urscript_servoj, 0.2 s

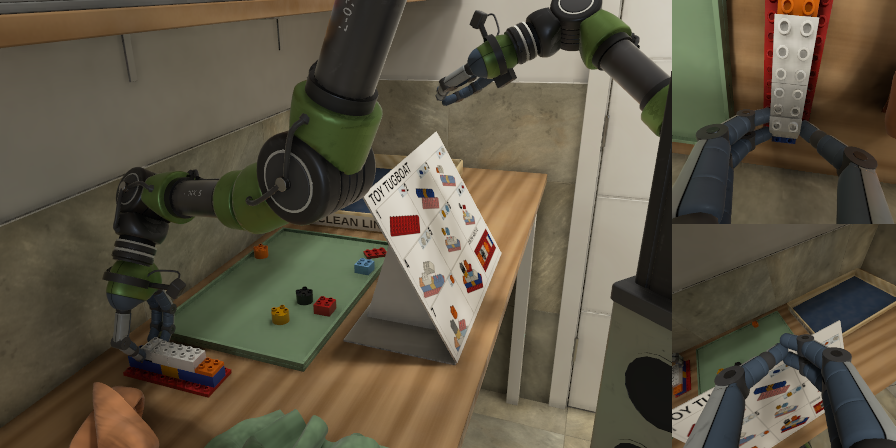R joints -2 -16 138 55 -80 67, 479 -87 371, 79 26 -56, 27 -96 -6, 0, tips 0 -4 145, 12 4 146, -12 5 146. L joints 27 16 65 -35 -91 -72, 465 475 45, 5 -4 -100, -66 75 -7, 25, tips 0 22 144, 12 -20 146, -12 -20 146. Torso joints 832. Base. Camera -352 517 544, 84 -39 -38, -43 -90 -4
servoj([-0.0313, -0.2833, 2.4097, 0.9559, -1.3913, 1.1770]) # right
rq_move(255) # right
set_thumb([0.000, -0.004, 0.145]) # right
set_index([0.012, 0.004, 0.146]) # right
set_middle([-0.012, 0.005, 0.146]) # right
servoj([0.4651, 0.2726, 1.1412, -0.6105, -1.5861, -1.2598]) # left
rq_move(204) # left
set_thumb([0.000, 0.022, 0.144]) # left
set_index([0.012, -0.020, 0.146]) # left
set_middle([-0.012, -0.020, 0.146]) # left
set_torso([0.832])
set_base([0.000, 0.000, 0.0000])

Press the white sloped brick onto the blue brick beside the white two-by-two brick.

servoj([-0.0331, -0.2799, 2.4081, 0.9541, -1.3918, 1.1800]) # right
set_thumb([0.000, -0.003, 0.144]) # right
set_middle([-0.012, 0.004, 0.146]) # right
servoj([0.4642, 0.2819, 1.1003, -0.6091, -1.5630, -1.2427]) # left
rq_move(234) # left
set_thumb([0.000, -0.003, 0.134]) # left
set_index([0.012, 0.001, 0.138]) # left
set_middle([-0.012, 0.002, 0.138]) # left
set_base([0.000, 0.000, -0.0003])
